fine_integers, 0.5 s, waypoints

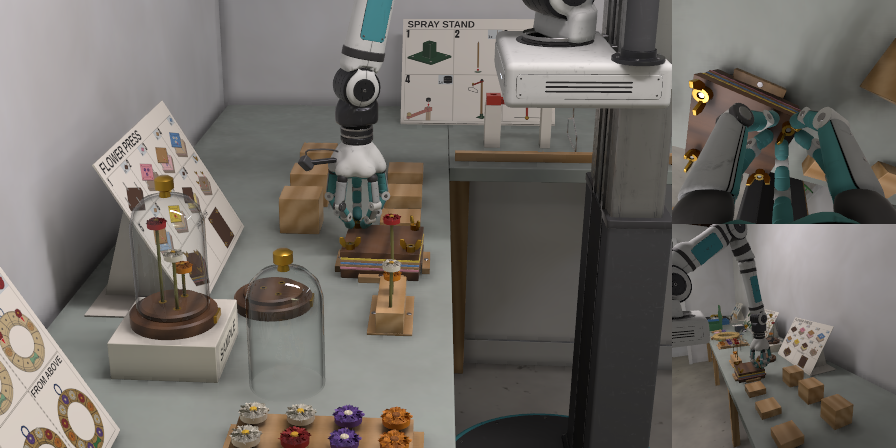R 426 171 73, 0 0 -100, -51 -86 0, 28, tips 0 -23 146, 21 -3 146, 13 18 146, -14 15 145, -21 -7 146. Base. Camera 293 1940 730, 9 -93 -35, -100 -9 -1
42596,17097,7285,30259,-8367,16,2762,0,-2305,14597,2106,-334,14567,1280,1779,14601,-1434,1458,14529,-2095,-693,14629,0,0,0

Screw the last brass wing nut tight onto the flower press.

42314,17022,7925,31355,-1553,44,6945,0,-4427,14618,4375,-1040,14595,2592,3598,14609,-2936,3143,14590,-4231,-1323,14628,-10,14,-1
